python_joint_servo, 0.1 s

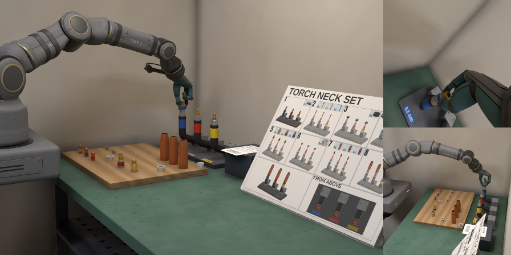R joints -30 60 -31 51 39 39 -19, 679 195 160, 0 0 -100, 95 30 0, 7, tips 11 25 105, 14 51 106, 6 38 59. Torso joints 570. Base. Camera -169 -1265 396, 51 84 -18, 86 -52 1
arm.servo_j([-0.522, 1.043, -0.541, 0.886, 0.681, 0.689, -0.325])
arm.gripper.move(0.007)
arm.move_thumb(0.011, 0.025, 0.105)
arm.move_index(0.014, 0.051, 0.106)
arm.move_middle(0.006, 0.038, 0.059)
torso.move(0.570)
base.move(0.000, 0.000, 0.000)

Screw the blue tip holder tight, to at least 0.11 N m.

arm.servo_j([-0.523, 1.042, -0.542, 0.888, 0.680, 0.689, -0.324])
arm.gripper.move(0.005)
arm.move_thumb(0.014, 0.023, 0.105)
arm.move_index(0.013, 0.053, 0.106)
arm.move_middle(0.006, 0.037, 0.058)
